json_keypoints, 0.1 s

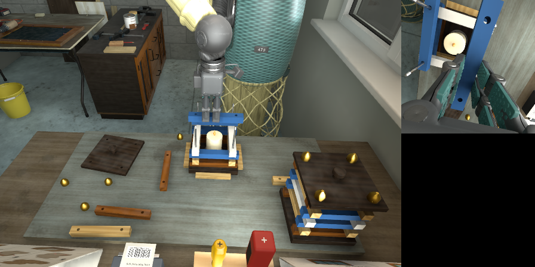R 676 -182 1071, 0 0 -100, 100 6 0, 21. Base. Camera 1261 -150 1514, -74 -8 -67, -11 99 0
{"arm": {"points": [676.2, -182.7, 1190.9, 655.2, -183.4, 1071.0, 696.2, -181.0, 1070.8]}, "base": [0.0, 0.0, 0.000]}

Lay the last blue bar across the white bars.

{"arm": {"points": [677.9, -183.1, 1190.7, 667.2, -183.3, 1070.7, 687.4, -182.1, 1070.6]}, "base": [0.2, 0.0, 0.000]}
